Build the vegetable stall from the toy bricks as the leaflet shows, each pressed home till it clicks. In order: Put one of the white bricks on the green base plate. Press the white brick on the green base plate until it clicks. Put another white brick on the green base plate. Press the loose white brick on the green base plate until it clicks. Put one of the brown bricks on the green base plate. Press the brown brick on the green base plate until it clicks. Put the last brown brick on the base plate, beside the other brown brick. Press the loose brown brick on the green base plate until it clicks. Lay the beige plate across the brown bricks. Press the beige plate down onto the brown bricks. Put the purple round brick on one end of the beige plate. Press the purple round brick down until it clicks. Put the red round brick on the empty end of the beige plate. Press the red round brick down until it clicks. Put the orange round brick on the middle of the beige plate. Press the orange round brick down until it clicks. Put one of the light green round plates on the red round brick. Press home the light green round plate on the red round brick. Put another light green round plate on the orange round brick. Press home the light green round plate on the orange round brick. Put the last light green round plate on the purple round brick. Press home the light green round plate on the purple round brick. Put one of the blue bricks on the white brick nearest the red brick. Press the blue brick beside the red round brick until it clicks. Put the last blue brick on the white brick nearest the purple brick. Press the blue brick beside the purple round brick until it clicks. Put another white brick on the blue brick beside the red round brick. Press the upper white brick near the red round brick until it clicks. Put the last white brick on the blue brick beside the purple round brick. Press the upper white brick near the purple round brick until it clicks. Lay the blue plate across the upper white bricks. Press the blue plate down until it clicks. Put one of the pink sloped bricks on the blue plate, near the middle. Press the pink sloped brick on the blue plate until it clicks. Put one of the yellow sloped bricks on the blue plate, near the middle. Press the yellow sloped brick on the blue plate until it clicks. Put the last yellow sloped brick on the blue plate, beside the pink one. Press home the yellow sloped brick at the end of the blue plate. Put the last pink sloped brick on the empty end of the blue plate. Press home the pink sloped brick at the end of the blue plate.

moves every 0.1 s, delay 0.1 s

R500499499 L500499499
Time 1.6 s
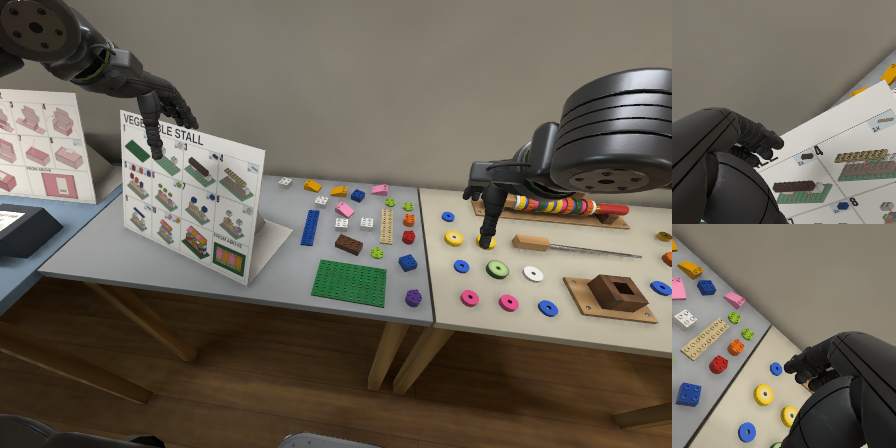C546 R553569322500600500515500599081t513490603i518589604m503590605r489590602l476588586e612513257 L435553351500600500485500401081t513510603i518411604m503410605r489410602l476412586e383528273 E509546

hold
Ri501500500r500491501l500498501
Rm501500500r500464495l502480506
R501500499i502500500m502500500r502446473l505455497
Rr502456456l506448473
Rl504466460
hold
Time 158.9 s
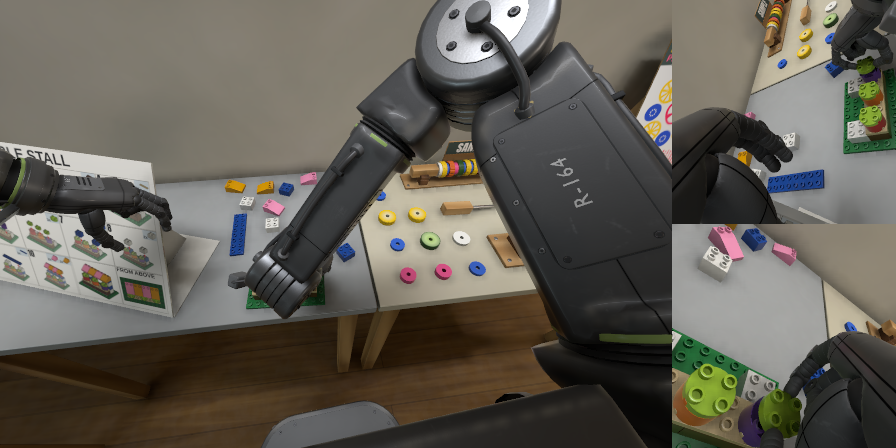C550 R487617314500600500521500598016t514519591i515558592m505537553r491535547l482535543e532522314 L426581313500600500423500436054t512494604i520427605m506427605r492466555l482467550e373540235 E490550

R501504500
R501504499
R501504499
hold
hold
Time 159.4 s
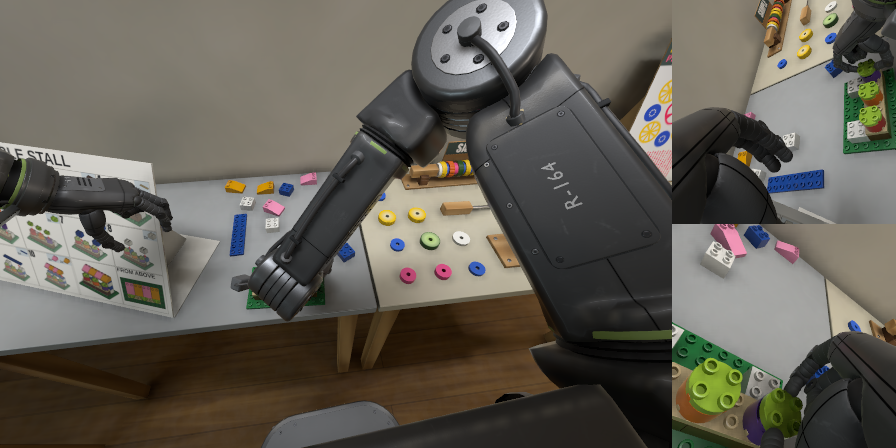C550 R487619314500600500521500598016t514519590i515558591m505537553r491535547l482535543e532524315 L426581313500600500423500436054t512494604i520427605m506427605r492466555l482467550e373540235 E490550

hold
R501499499t500507498i501492497r500501500
R501497499t500502499i500497499
R501492499t500499500i500501500r500499500e501491496
R501487499t500498500r500499500e500485493
R501482499t499497500i500501500e502482492
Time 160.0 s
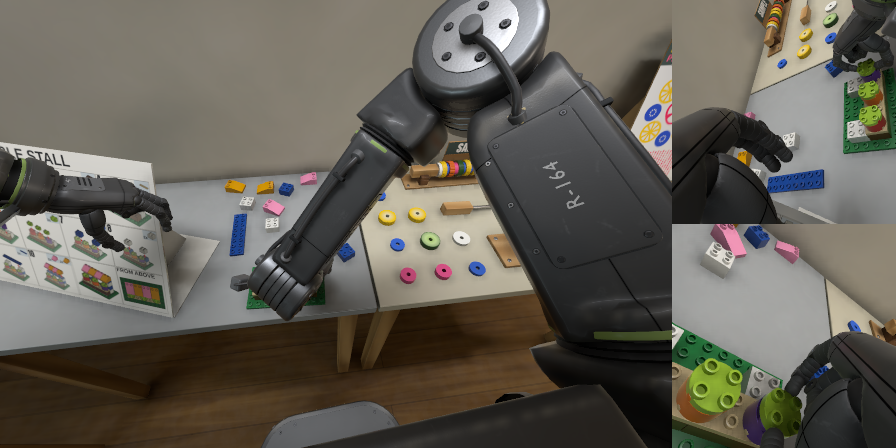C550 R488617314500600500521500598017t515518591i515559591m505537553r492535547l482535543e532522314 L426581313500600500423500436054t512494604i520427605m506427605r492466555l482467550e373539235 E490550

R501479498t500497500i500502500e505482493
R499482491t499493500i499508500m500499504r500500502l500499502
R497487482t499489504i499513503m500500505r500499505l500499504e498498498
R495494476t499487509i499515509m500500506r500499504e494508502
R494500475i499511508m500500505e489511502
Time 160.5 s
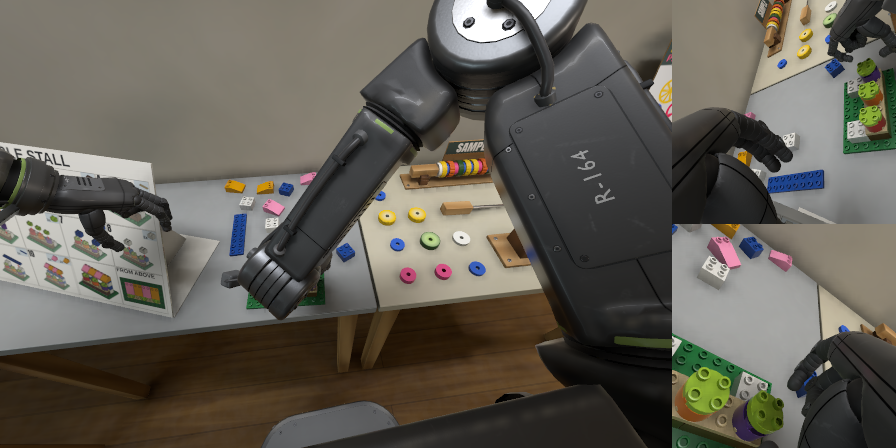C550 R487611311500600500521500598031t514509593i514569594m505537557r492534550l482534545e533518312 L426581313500600500423500436054t512494604i520427605m506427605r492466555l482467550e373539235 E490550

R496505480m500500504r500500502l501499503e487510501
R498509486m500500503
R500511493m500500502r500500502
R500512497r500500502l500500501
R501512499l500500501
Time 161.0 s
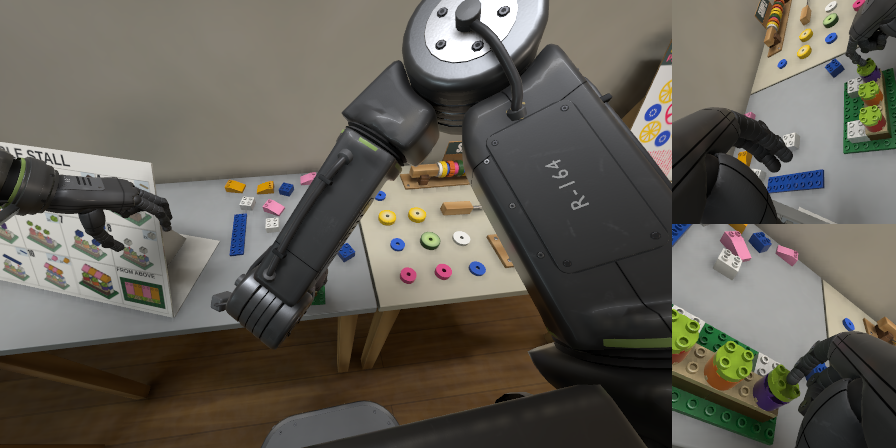C550 R485614305500600500521500598043t513502600i513577600m505537562r492534554l482533549e529521312 L426581313500600500423500436054t512494604i520427605m506427605r492466555l482467550e373539235 E490550

R501512499r500500502l500500501
R501514499r500500501
R501515500i500499501
R501515500
R502513500
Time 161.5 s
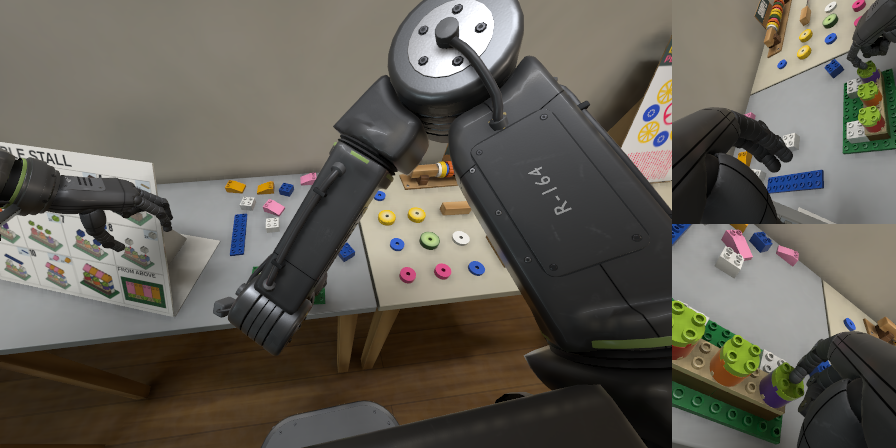C550 R485616306500600503521497598043t513502600i512579598m505537562r492534555l482533550e526524314 L426581314500600500423500436054t512494604i520427605m506427605r492466555l482467550e373540236 E490550

R502506500i501498504
R502498500i501497504
R502490500
R502484500i501497503
R501485499i501498502e510487498
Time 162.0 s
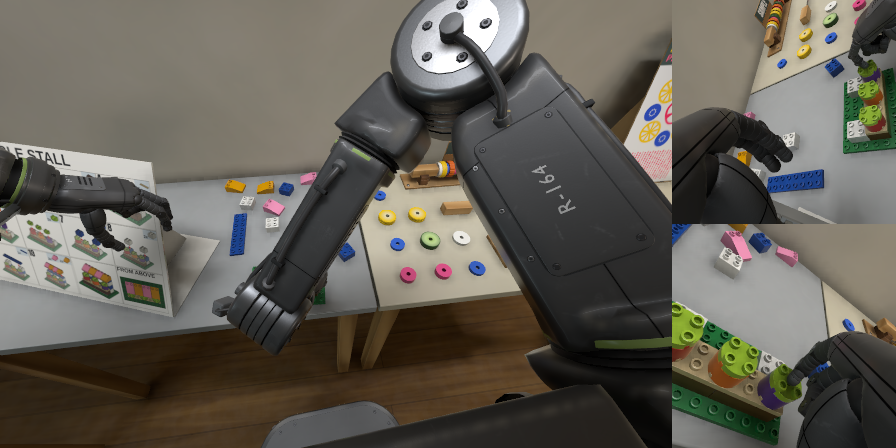C550 R485614305501600501521499598042t513502600i513576601m505537562r492534555l482533550e528522312 L426581314500600500423500436054t512494604i520427605m506427605r492466555l482467550e373539235 E490550

R501488498i500501500
Ri500501499
Ri500501498
Ri500501499
hold
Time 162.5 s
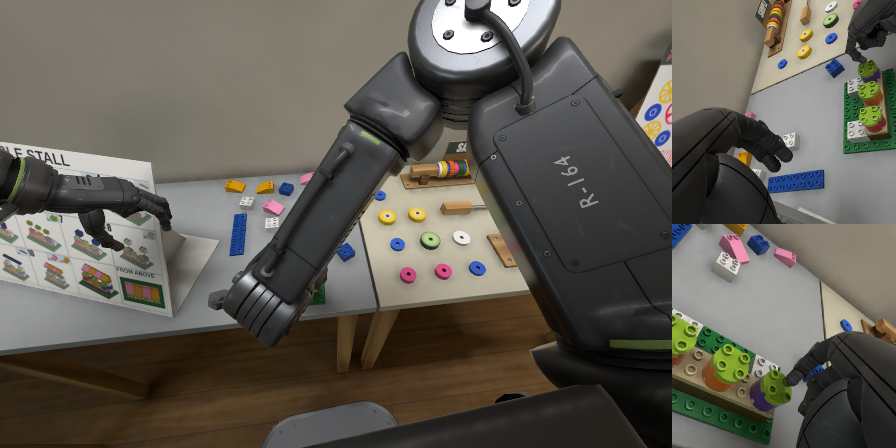C550 R485611305500600500521500598042t513502600i513576600m505537562r492534555l482533550e529520312 L426581313500600500423500436054t512494604i520427605m506427605r492466555l482467550e373539235 E490550

R501498500t500502497i500498497
R501489500t500504497i500497499
R502478501t500506500i500494500m500500499r500500499l500500499e510483495
R507466507500501500500t500502496i500498496m500500501r500500501l500501500e517467487
R512460515500503500500t500503500i500496499m500500499r500500499e523454478
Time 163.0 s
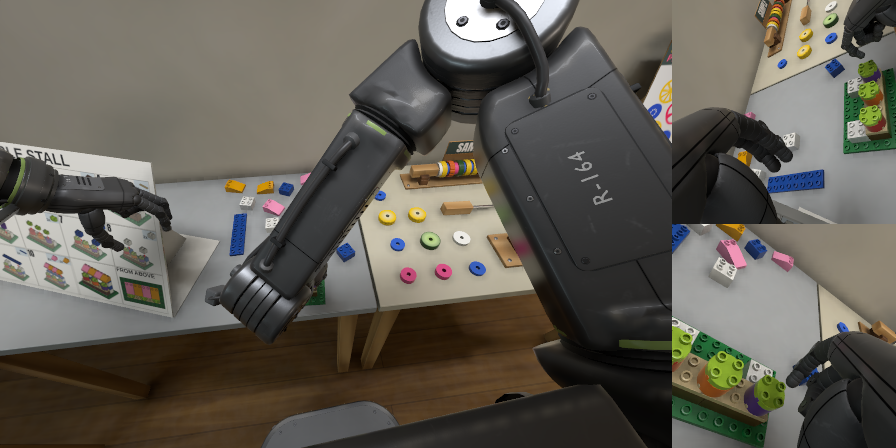C550 R486606306500600500521500598035t513507597i513572599m505537562r492534555l482533549e532515310 L426581313500600500423500436054t512494604i520427605m506427605r492466555l482467550e373539235 E490550

R521464528500506500500t500498498i500502498m500500501r500500501l500500501e531456478
R528473539500508500500t500501500i500499500m500500499r500500499e538470486
R532485545500509500500t500506499i501494498m500500498r500500498l500500498e539487497
R531496544500508500500t500501500i500499500m500499500r499500500l501500500e534499504
R526505535501507500500t500504499i500496499m500500499r500500499l501500499
